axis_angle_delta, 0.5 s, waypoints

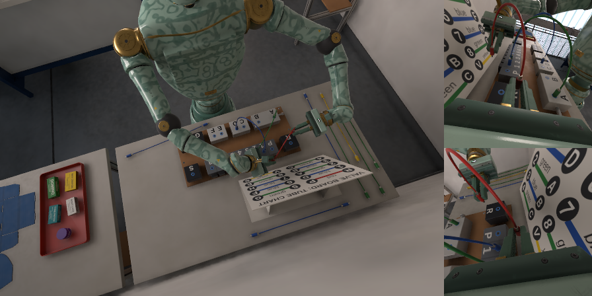R 555 158 922, -1 80 -60, 100 0 -1, 12. L 460 302 922, 0 -96 -28, -100 0 1, 12. Base. Camera 745 -57 1801, -33 3 -94, 29 96 -7

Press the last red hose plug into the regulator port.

right position: 0.0 0.0 -0.4; rotation: -0.81 -0.06 -0.58 0.1; gripper: 0.0
left position: 0.0 -0.1 -0.5; rotation: -0.83 0.17 -0.53 0.1; gripper: 0.0
base: 0.0 0.0 0.0
